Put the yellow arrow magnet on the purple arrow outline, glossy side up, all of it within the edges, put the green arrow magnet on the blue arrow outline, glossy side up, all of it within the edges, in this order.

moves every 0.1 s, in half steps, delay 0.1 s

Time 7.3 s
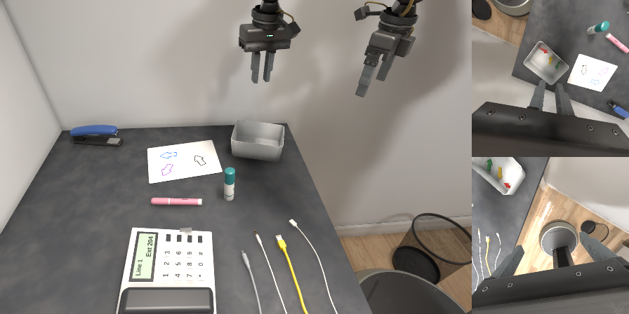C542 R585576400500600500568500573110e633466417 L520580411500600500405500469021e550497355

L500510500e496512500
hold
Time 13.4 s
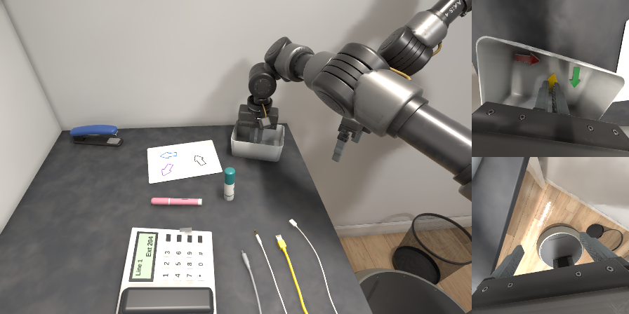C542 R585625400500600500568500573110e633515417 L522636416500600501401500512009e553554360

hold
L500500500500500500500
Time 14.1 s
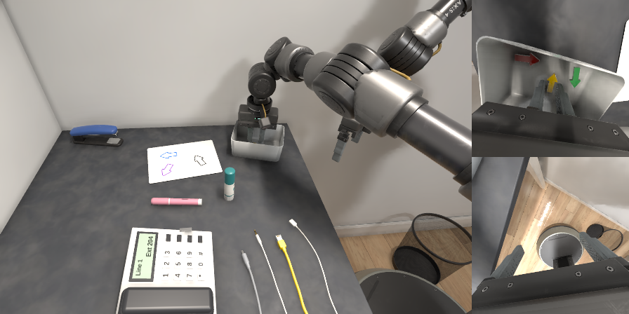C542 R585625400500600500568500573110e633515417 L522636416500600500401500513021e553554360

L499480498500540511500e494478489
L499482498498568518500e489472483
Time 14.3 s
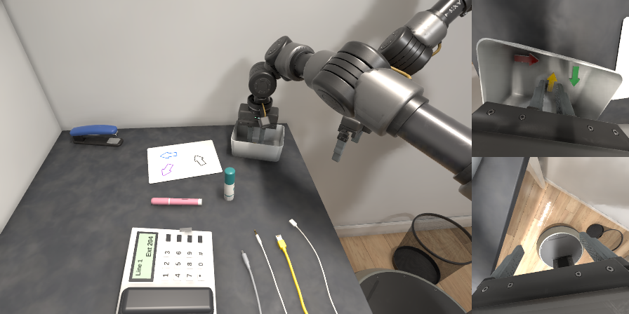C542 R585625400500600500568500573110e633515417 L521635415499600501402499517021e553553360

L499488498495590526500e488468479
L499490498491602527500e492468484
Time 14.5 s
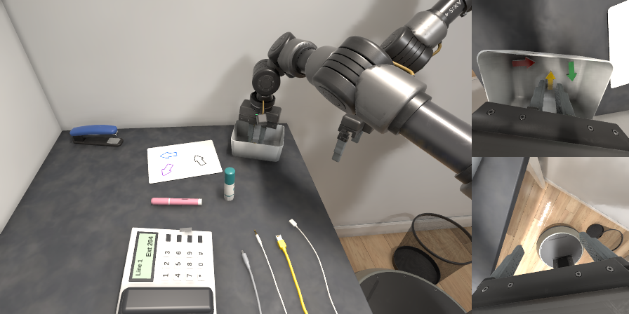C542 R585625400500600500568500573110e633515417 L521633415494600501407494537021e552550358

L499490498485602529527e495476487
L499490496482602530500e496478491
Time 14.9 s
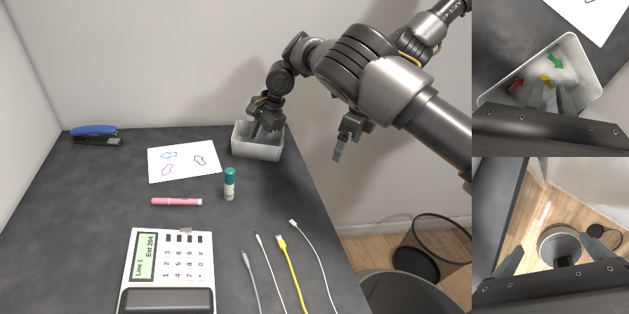C542 R585625400500600500568500573110e633515417 L521631415475597503455486588032e550545355

L496498495477574524500
L496500495483550517500e502494499
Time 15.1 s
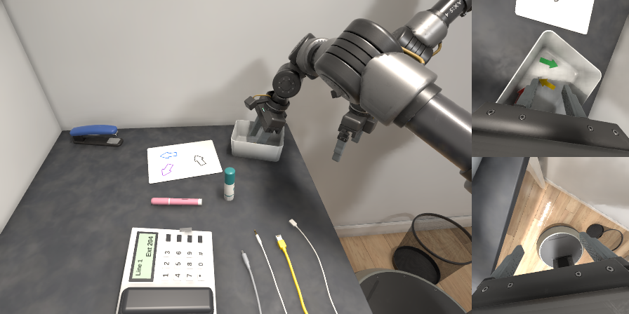C542 R585625400500600500569500573110e633515417 L521631414467594504486491599048e551543355

L499500496491528510500
L499500496495514504500e490510495
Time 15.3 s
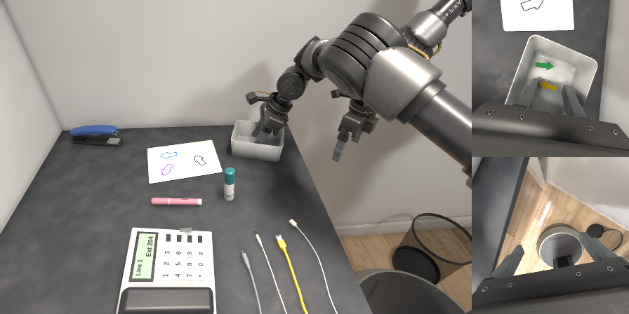C542 R585625400500600500568500573110e633515417 L520631414462592505506497600048e551542355

L499500496496506501500
hold
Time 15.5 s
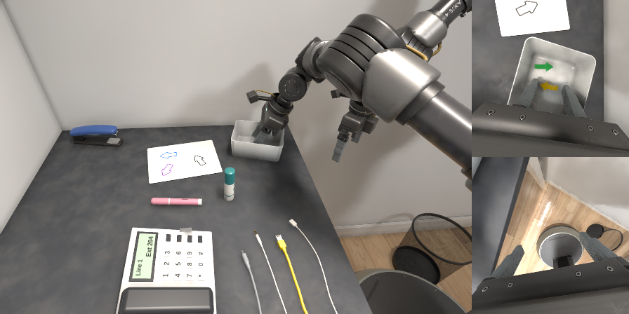C542 R585625400500600500568500573110e633515417 L520631414460592506512499599048e550542354

hold
hold
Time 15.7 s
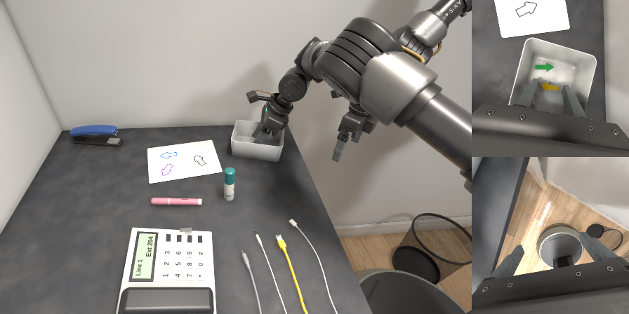C542 R585625400500600500568500573110e633515417 L520631413460592505513500599048e550543354

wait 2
L498506501501500502500
L499514503
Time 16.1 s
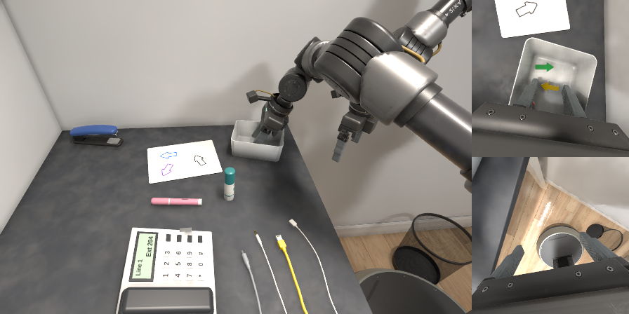C542 R585625400500600500568500573110e633515417 L520631413460592505513500599048e550543354

L501520502
L501518502
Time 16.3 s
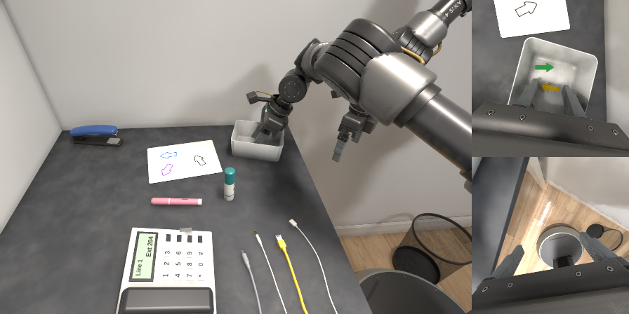C542 R585625400500600500568500573110e633515417 L520632413459591505513500599048e550544354

L500512500
L500508500
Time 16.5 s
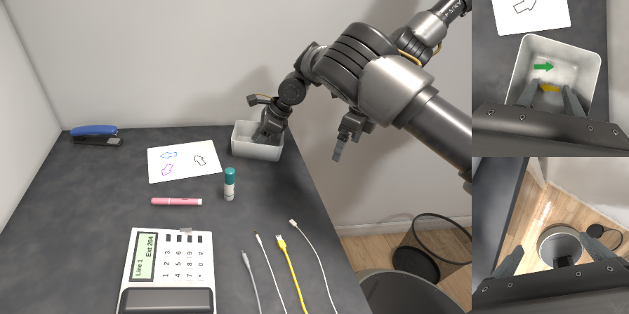C542 R585625400500600500568500573110e633515417 L520634414459591505513500599048e550545355

hold
hold
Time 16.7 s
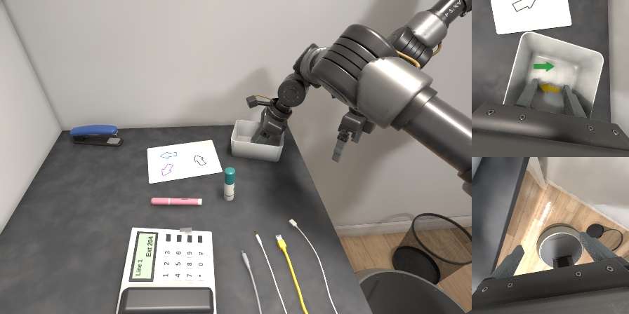C542 R585625400500600500568500573110e633515417 L520635414459591505513500599048e550546355

hold
L502498499500498500460
L502498499500498500460
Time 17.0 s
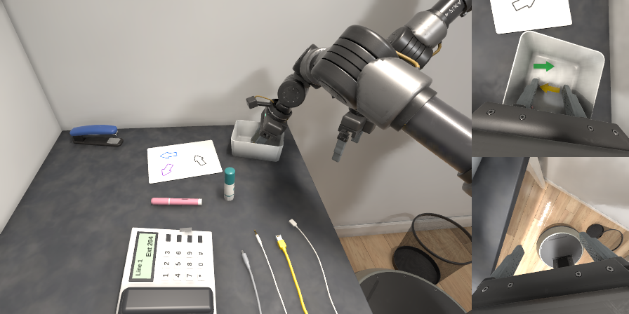C542 R585625400500600500568500573110e633515417 L520635414459591505513500599048e550546355

L500498500500500500460
L500500500500500500490
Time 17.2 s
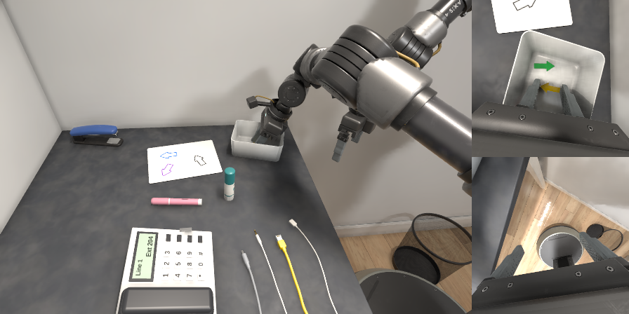C542 R585625400500600500568500573110e633515417 L520635414459591505512500599039e550546355

L500500500500500500490
L500500500500500500490
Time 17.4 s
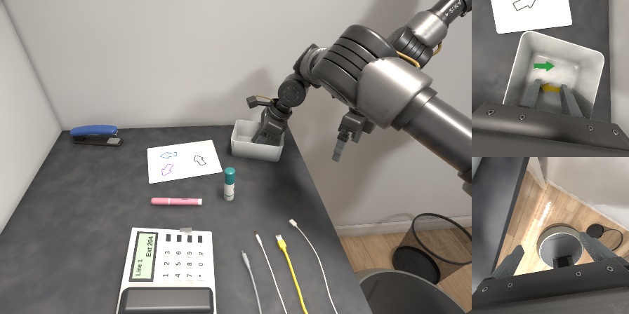C542 R585625400500600500568500573110e633515417 L520635414459591505512500599039e550546355

hold
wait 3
L500476500
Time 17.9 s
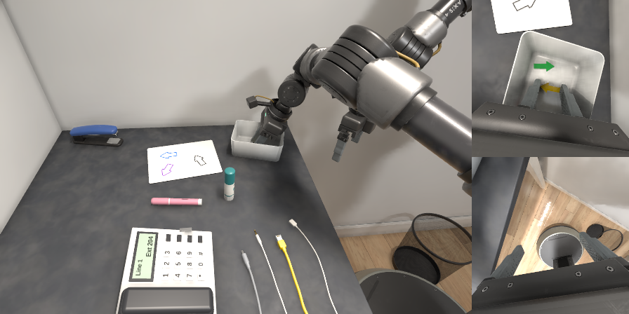C542 R585625400500600500568500573110e633515417 L520635414459591505512500599039e550546355

L499448498
L494412496
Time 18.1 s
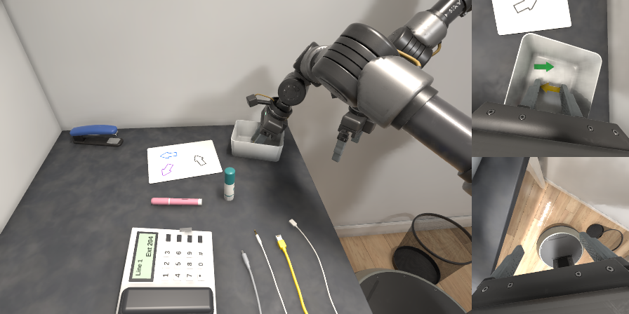C542 R585625400500600500568500573110e633515417 L520632414459591505512500599039e550545355

L481396488
L441416475500502500500
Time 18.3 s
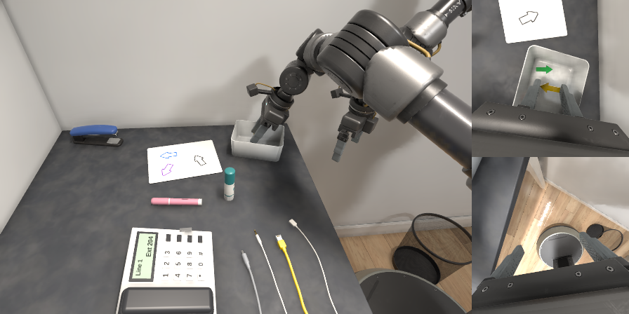C542 R585625400500600500568500573110e633515417 L519623413459591505512500599039e550540353

L401452458500506500500
L378490448500508500500
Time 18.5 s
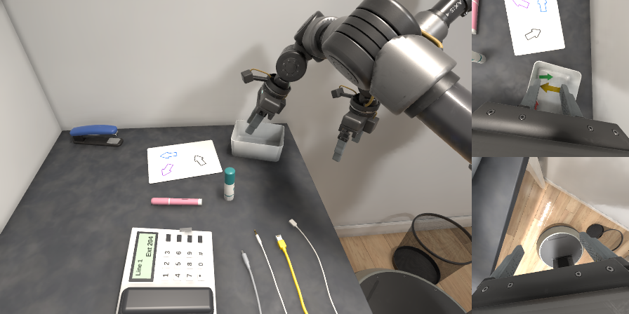C542 R585625400500600500568500573110e633515417 L513615410459591505513500599039e550535350

L371506446502508499500
L375516446502508499500e446540454
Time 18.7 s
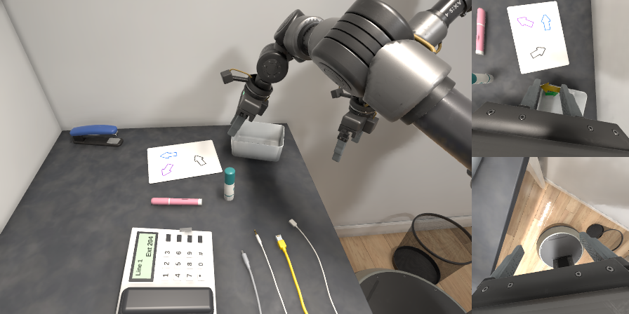C542 R585625400500600500568500573110e633515417 L500615405460591506516500599039e545535345

L375520446501508502500e450552459
L375528446501508502500e457564471
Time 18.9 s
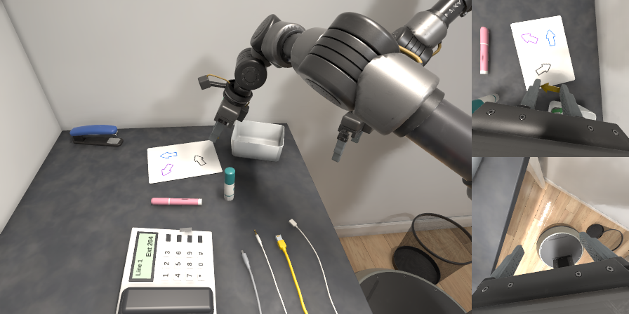C542 R585625400500600500568500573110e633515417 L488616400461592508519499598039e540538340

L376534448501510502500e467572487
L386544451500508500500
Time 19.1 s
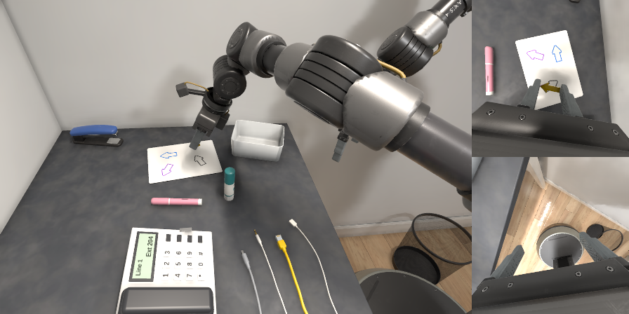C542 R585625400500600500569500573110e633515417 L475619395461591509522499598039e536544337

L400552456
L434548473501504502500
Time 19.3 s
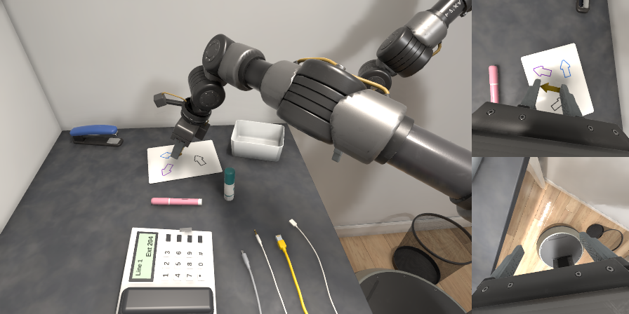C542 R585625399500600500569500573110e633515417 L464624390462592510524499597039e534552337

L466538489
L489522498
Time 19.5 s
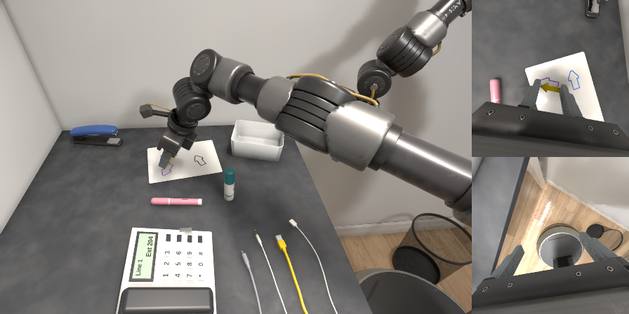C542 R585625400500600500568500573110e633515417 L458629387461592511526499597039e534560341

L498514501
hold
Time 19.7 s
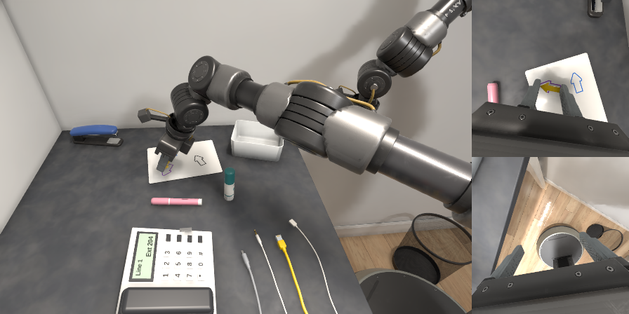C542 R585625399500600500568500573110e633515417 L457631387461591511526499597039e534562341

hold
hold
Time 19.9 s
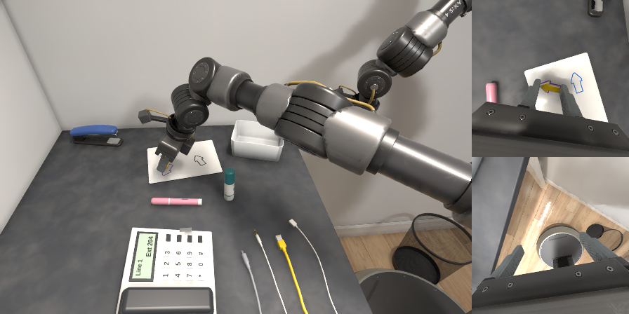C542 R585625400500600500568500573110e633515417 L457631387461591511526499597039e534563341

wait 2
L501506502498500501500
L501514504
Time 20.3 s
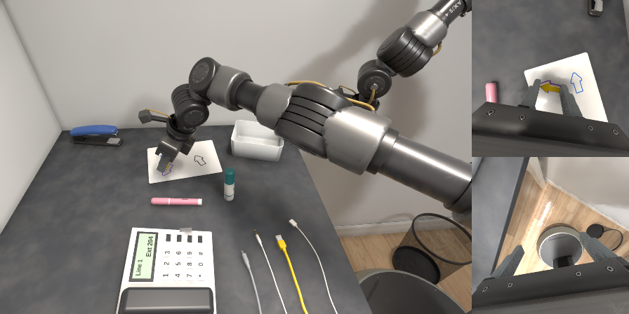C542 R585625400500600500568500573110e633515417 L457631387461591511526499597039e534563341

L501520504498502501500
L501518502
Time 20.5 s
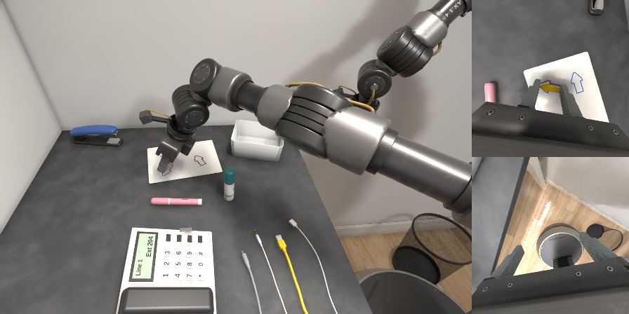C542 R585625400500600500568500573110e633515417 L458633387461591510526500597039e535564343

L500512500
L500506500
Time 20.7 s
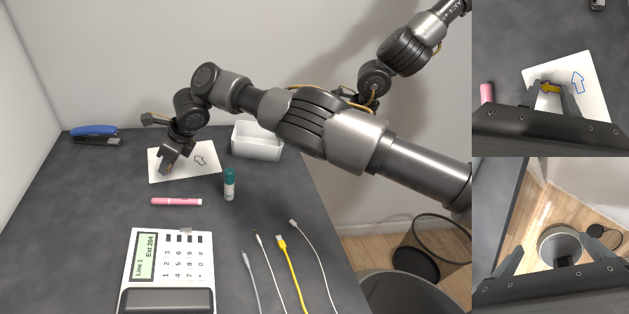C542 R585625400500600500569500573110e633515417 L458635388460591510526501596039e535565343

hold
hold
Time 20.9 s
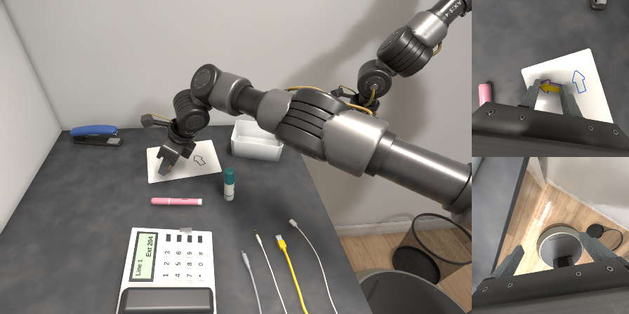C542 R585625399500600500568500573110e633515417 L458635388460591510526500596039e535566343

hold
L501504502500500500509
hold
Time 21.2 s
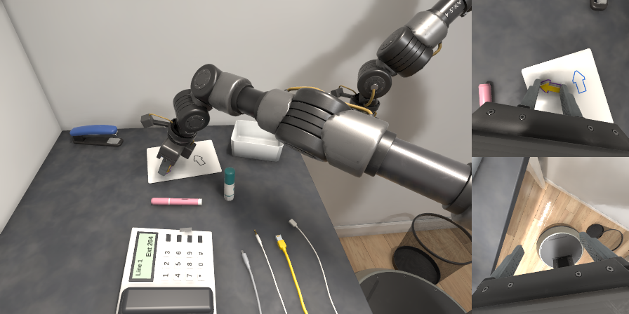C542 R585625400500600500568500573110e633515417 L458635388460591510526501596039e535566343

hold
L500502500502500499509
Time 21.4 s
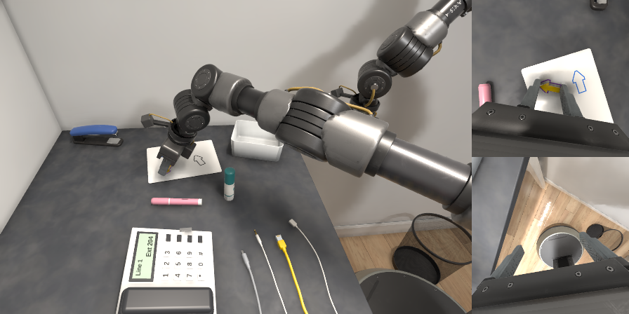C542 R585625399500600500568500573110e633515417 L458635388460591510526501596039e535566343

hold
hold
